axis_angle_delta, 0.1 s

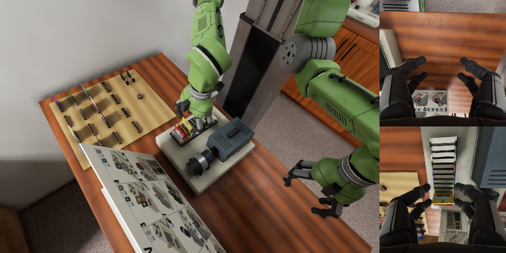R 348 85 129, -2 -11 -99, -1 99 -11, 46, tips 19 -31 146, 18 31 146, -18 32 147, -18 -31 147. L 259 444 150, 0 0 -100, 0 100 0, 67, tips 18 41 146, 18 -41 146, -18 -41 146, -18 41 146. Base. Camera 600 329 623, -39 -39 -83, -78 62 8

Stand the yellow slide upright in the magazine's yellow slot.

right position: 0.1 0.0 -0.6; rotation: 0.54 -0.83 0.15 0.1; gripper: 4.7; thumb: 0.0 0.0 0.0; index: 0.0 0.0 0.0; middle: 0.0 -0.4 0.0; ring: 0.0 0.4 0.0
left position: 0.0 0.0 0.0; gripper: 6.7; thumb: 0.0 0.0 0.0; index: 0.0 -0.1 0.0; middle: 0.0 -0.1 0.0; ring: 0.0 0.0 0.0
base: 0.0 0.0 0.0
